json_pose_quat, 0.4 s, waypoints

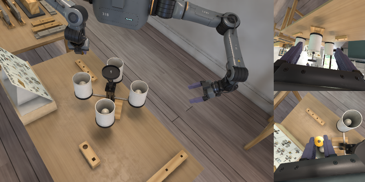R 300 -142 442, -49 -11 -86, -21 98 -1, 25. L 312 498 310, 7 -78 -62, 100 9 0, 94. Base. Camera 1064 212 1145, -63 -2 -77, -18 98 12
{"right": {"position": [0.300, -0.142, 0.442], "rotation": [0.259, 0.102, -0.960, 0.031], "gripper": 0.025}, "left": {"position": [0.312, 0.498, 0.310], "rotation": [0.321, 0.608, 0.664, -0.294], "gripper": 0.094}, "base": [0.000, 0.000, 0.000]}

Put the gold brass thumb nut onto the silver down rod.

{"right": {"position": [0.334, -0.003, 0.441], "rotation": [0.256, 0.153, -0.954, 0.040], "gripper": 0.000}, "left": {"position": [0.312, 0.499, 0.310]}}
